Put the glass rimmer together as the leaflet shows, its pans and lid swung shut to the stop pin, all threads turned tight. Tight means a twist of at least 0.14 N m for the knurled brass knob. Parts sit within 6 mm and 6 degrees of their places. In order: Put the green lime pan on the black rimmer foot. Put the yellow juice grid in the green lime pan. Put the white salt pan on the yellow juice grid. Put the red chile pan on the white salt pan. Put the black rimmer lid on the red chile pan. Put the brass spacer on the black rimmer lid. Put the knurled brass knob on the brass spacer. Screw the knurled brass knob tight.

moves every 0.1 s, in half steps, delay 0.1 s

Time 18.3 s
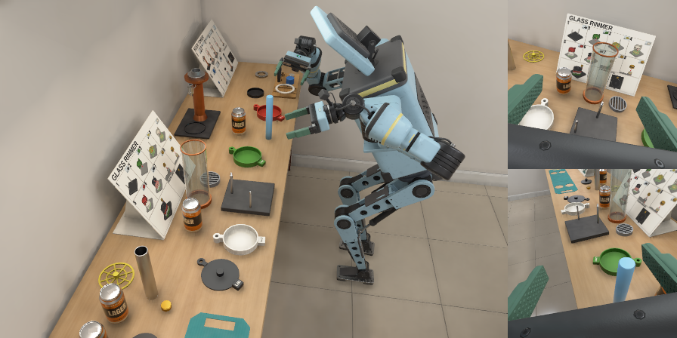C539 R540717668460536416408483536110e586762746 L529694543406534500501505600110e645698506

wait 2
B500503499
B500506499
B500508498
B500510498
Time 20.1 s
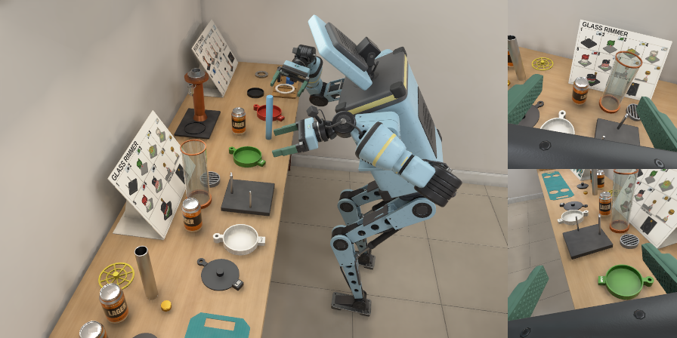C539 R535717643456536418410483541110e585762720 L518694519406535504507505600110e632698477

B499536491
B499538491
B499539491
B499539491
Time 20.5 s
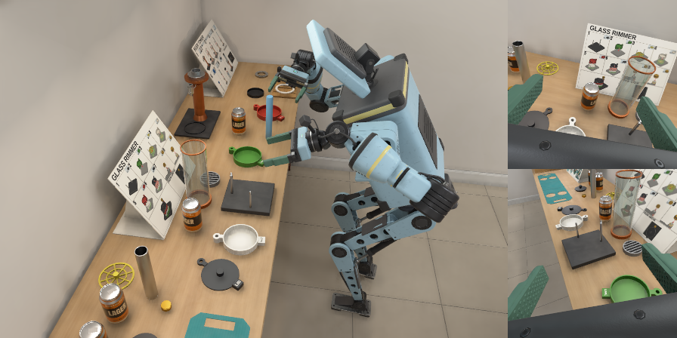C539 R532717630453536419411483543110e584762706 L511694507406535507509505599110e624698462

B499539491
B499540490
B499540490
B499540490
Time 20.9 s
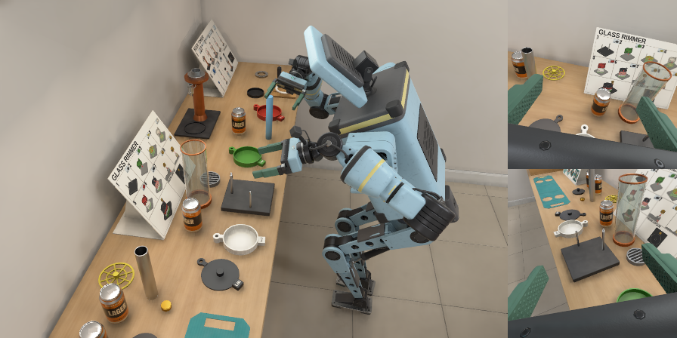C539 R528717617451536420413483546110e582762691 L504694494407534510512505599110e616698446

B499540491
B499540491
B499539491
B499538491
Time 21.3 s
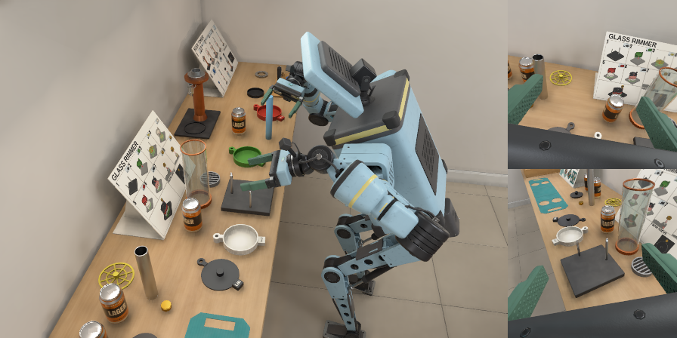C539 R524717603449536422414483548110e580762676 L496694481407535512515505599110e606698430

B499538491
B499537491
B499536491
B499534492
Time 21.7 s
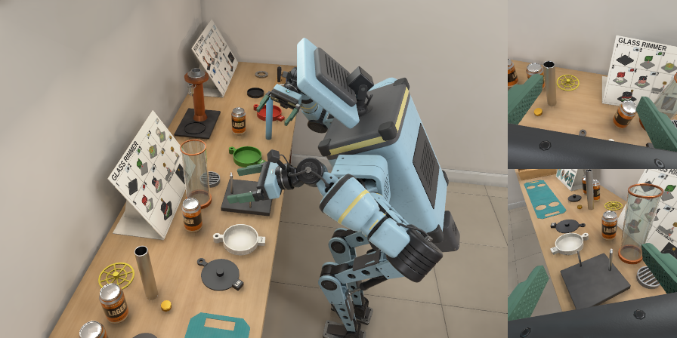C539 R519717591447536423415483551110e578762662 L489694469407535515518505598110e597698415

B499532492
B499531493
B499529493
B500527494
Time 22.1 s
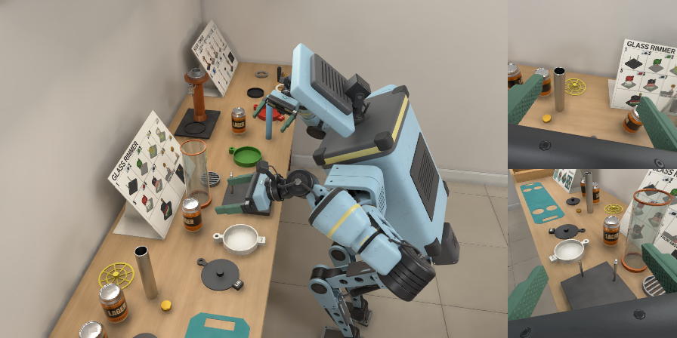C539 R515717580445536424417483553110e576762649 L482694459408535517520505598110e589698403

B500525494
B499523494
B499521495
B499519496
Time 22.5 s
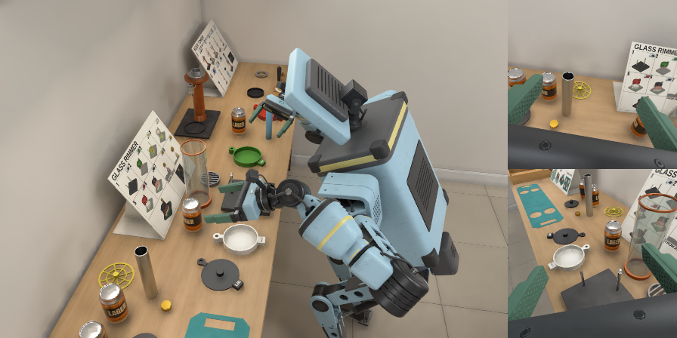C539 R512717572444536425418483554110e574762640 L476694452408535519522505597110e582698393

B500516496
B500513496
B500511497
B499508498
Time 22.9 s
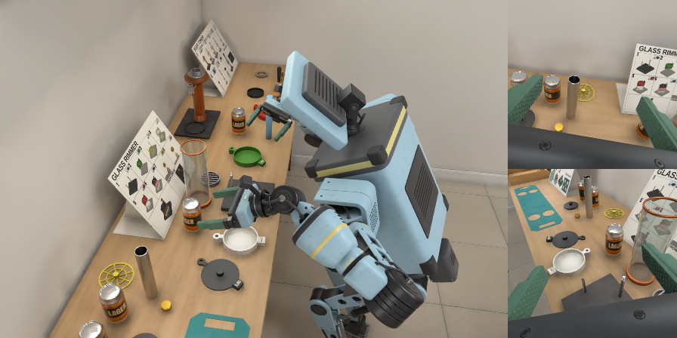C539 R510717567443536426418483555110e572762634 L473694447408535520523505597110e578698387

B500505499
B500503500
hold
hold
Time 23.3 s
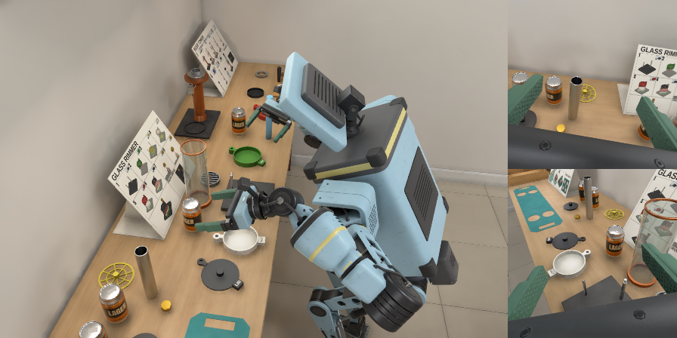C539 R509717565443536426418483555110e572762631 L472694446408535520523505597110e576698385

hold
hold
hold
R496504499504498498500
R493508496508498496500
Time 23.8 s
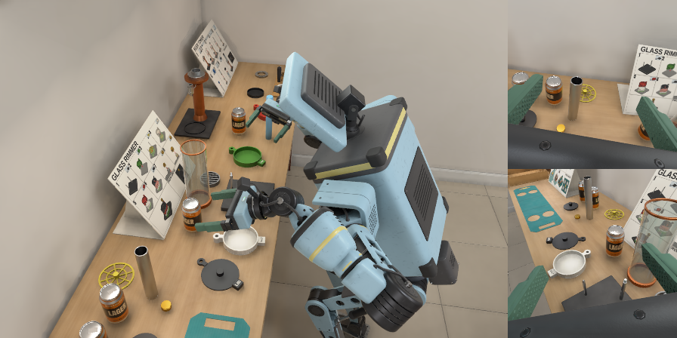C539 R509717565443536426418483555110e572762631 L472694446408534520523505597110e577698384

R485512496515496492500
R481518494520494488488
R475524492526492485500
R471530491528490482480
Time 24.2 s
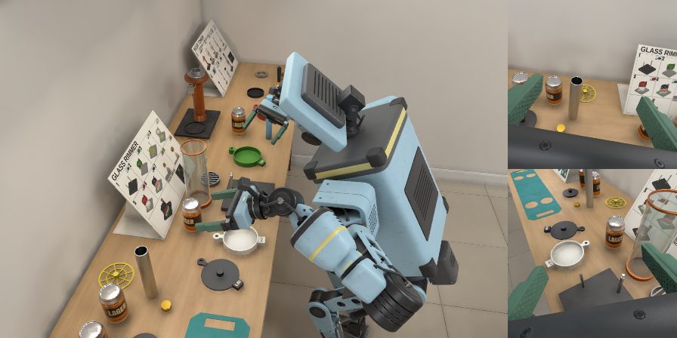C539 R507719564447546429416482551103e568757632 L472694446408534520523505597110e577698384

R470530493531490482500
R472528492531490482484
R471528494531490482500
R470528493531490482484
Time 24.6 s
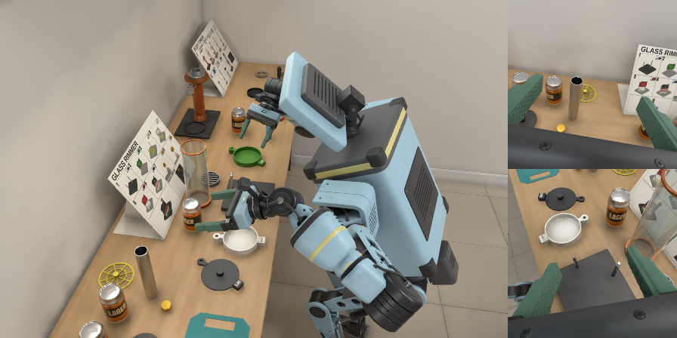C539 R500726563460567438410484540069e559747630 L472694446408534520523505597110e577698384

R471526494533490483500e468438488
R471526494533490483486e472426492
R471526497531492482500e472428484
R471526494530492483500e471430475
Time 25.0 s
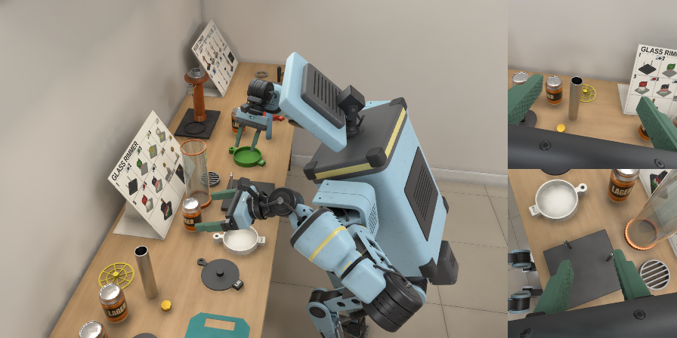C539 R494732561475585453405488529040e552733627 L472694446408534520523505597110e577698384

R471524494530490483500e474424472
R471522497530490483500e473422464
R474520499529492485500e479430463
R479518498523492488500e480448459
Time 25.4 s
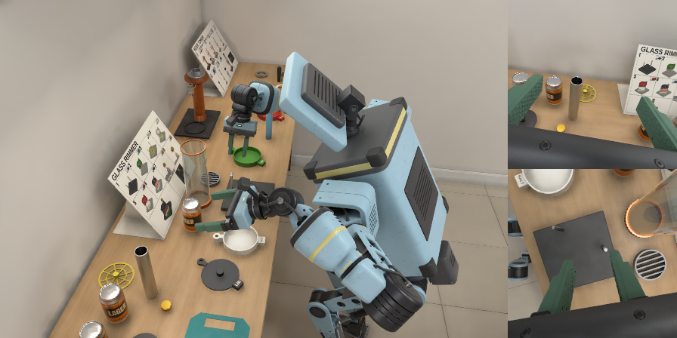C539 R488737560490596473402495519040e546717620 L472694446408534520523505597110e577698384

R484512497518494491500e487464468
R490506499510498495500e493474481
R497506500504500498500
hold
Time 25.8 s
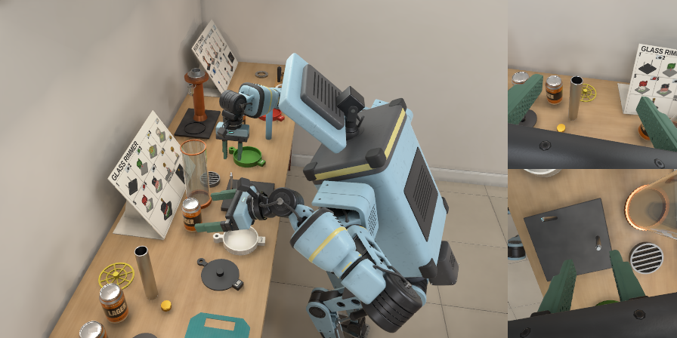C539 R484741559498599486401500515040e543709614 L472694446408535520523505597110e576699385

R500502500
hold
R500502500500500500497
R498512499
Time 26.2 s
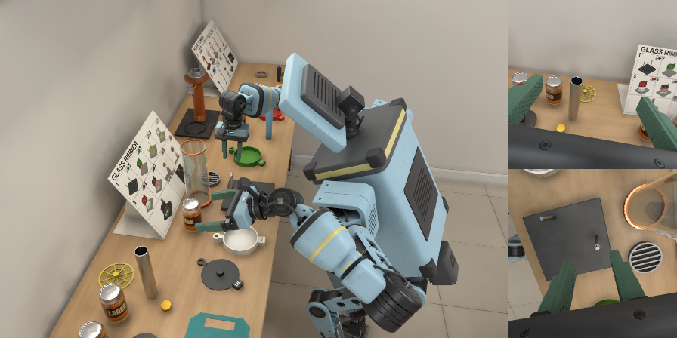C539 R484740559498599486401500515040e543708613 L472694446408534520523505597110e576699385

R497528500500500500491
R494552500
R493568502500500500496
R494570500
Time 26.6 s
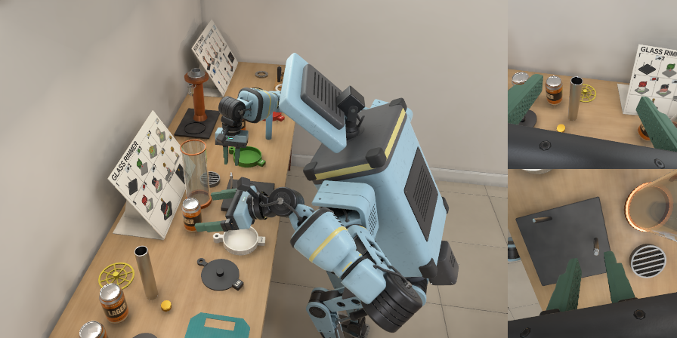C539 R483749559498599486401500515024e543711614 L472694446408534520523505597110e576699385

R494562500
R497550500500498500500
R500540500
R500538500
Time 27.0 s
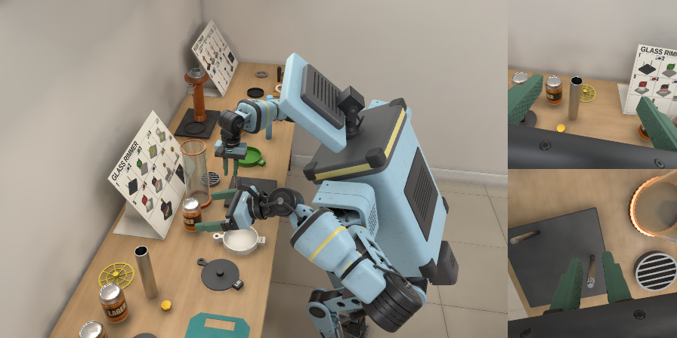C539 R483761559498599486401500514024e543719615 L472694446408534520523505597110e576699385

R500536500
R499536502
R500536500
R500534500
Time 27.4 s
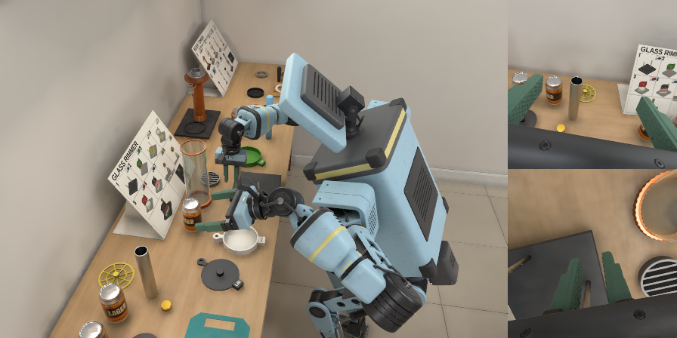C539 R483769559498599486401500514024e543723615 L472694446408534520523505597110e576699385

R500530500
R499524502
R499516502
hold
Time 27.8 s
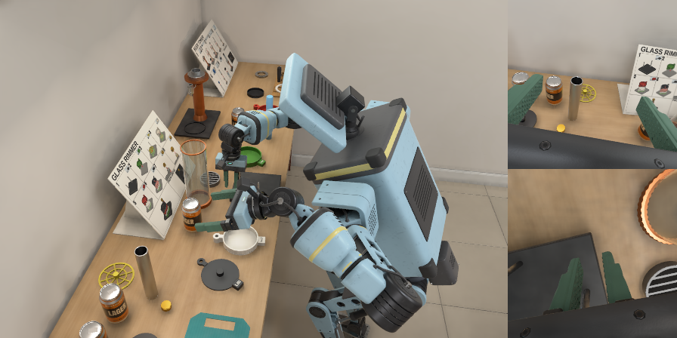C539 R483775559498599486401500514024e543727615 L472694446408534520523505597110e576699385

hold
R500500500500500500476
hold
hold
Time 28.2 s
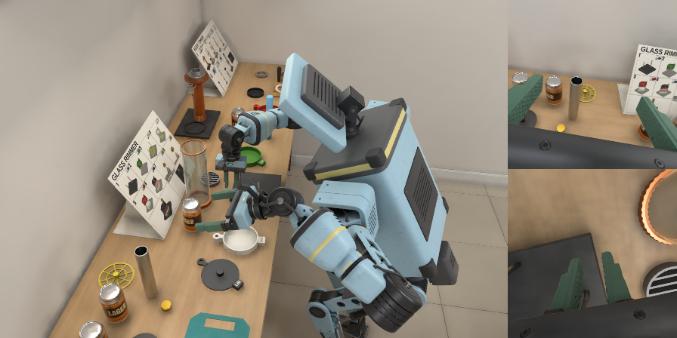C539 R483776559498599486401500514016e543727615 L472694446408534520523505597110e576699385

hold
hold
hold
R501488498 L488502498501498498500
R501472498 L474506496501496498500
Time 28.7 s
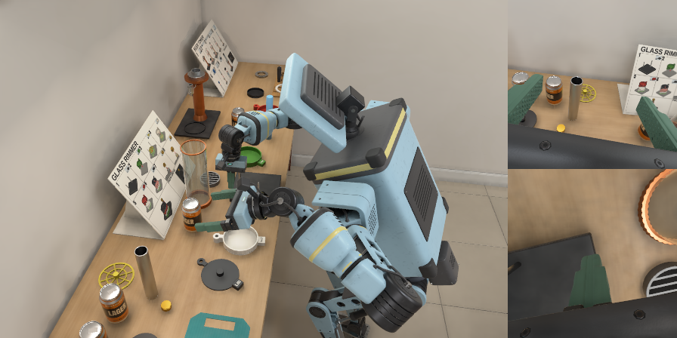C539 R483775559498599486401500514000e543727615 L472694446408535520523505597110e576699385

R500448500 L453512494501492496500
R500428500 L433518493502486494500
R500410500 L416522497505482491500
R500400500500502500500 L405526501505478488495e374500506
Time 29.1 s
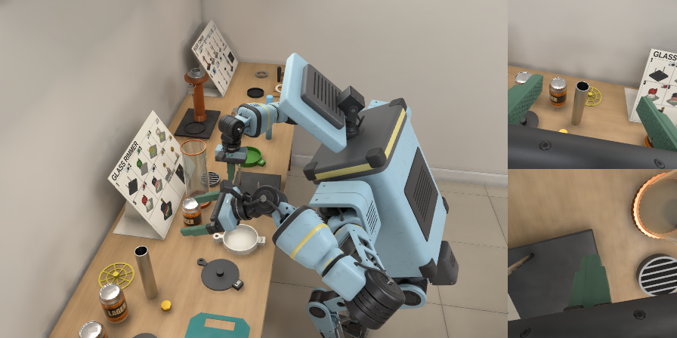C539 R483763559498599486401500514000e543722615 L460697444408538513515503599110e567696384

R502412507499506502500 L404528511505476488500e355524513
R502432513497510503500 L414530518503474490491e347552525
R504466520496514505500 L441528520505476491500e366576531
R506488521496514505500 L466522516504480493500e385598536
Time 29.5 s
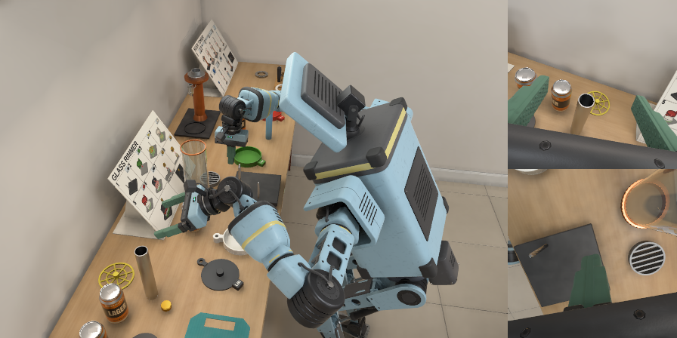C539 R483746561495599485402498519000e543712615 L441703447411546499498499600097e537700387

R507498522496514505500 L478518513504482493500
R505504525495518506510 L477524515505480491493
R506512536494526510507 L472532521505474488500
R510520547492532512517 L467536527506470487493
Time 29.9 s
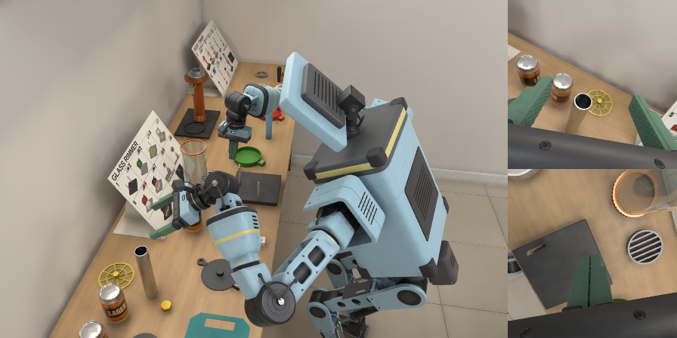C539 R484746567489598483405495532007e547712622 L436709450415552488483495598090e513722398

R511522552492534512500 L454536526506468487500
R511522552491534511522 L441538523506468484492
R510522550490534512500 L427540522506468484500
R510522553491534513512 L422540521504468485495
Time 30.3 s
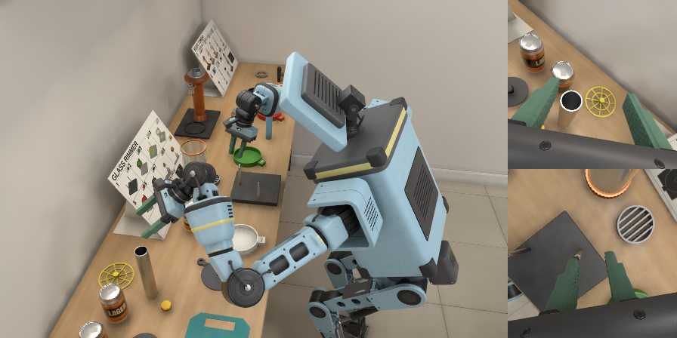C539 R486750578475595482418489556029e556717634 L425717455427562472460494591075e496731417

R510522553492534512500 L424544519506468487500
R511522552491534511512 L428552517506470487500
R511522552491534513500 L435564515505474488500
R512522554491534513512 L443574515505478491500
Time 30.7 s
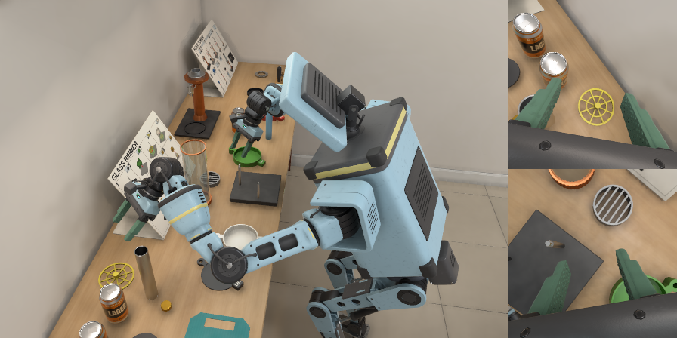C539 R489755589462591484436487576054e566723644 L409728459443571460439496579070e487732435

R512522554492534512500 L453584512504482493500
R513522553492534512512 L457594511504484493500
R513522553491534513500 L458600509504484493500
R512522554490534512510 L461594509504486495500
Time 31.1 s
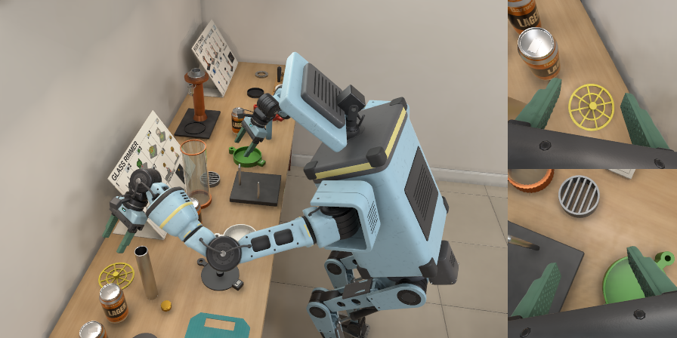C539 R491760601450586490459487590078e578728651 L399747462454576454428498569070e484735446

R512520554491536511500 L467584508504488495500
R512520554492536512500 L472570508503490497500
R512522554491534513500 L479548506501494498500
R513522556491534513500 L486528501501496498500
